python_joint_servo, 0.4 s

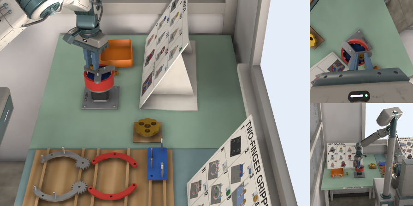R joints -3 46 57 108 -50 54 -155, 411 338 129, 1 0 -100, -85 52 -1, 17. Torso joints 497. Base. Camera 632 -1022 1104, -1 77 -64, 100 1 0
arm.servo_j([-0.048, 0.811, 0.998, 1.889, -0.864, 0.941, -2.699])
arm.gripper.move(0.017)
torso.move(0.497)
base.move(0.000, 0.000, 0.000)

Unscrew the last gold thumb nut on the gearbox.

arm.servo_j([-0.050, 0.809, 0.995, 1.889, -0.862, 0.940, -2.692])
arm.gripper.move(0.032)
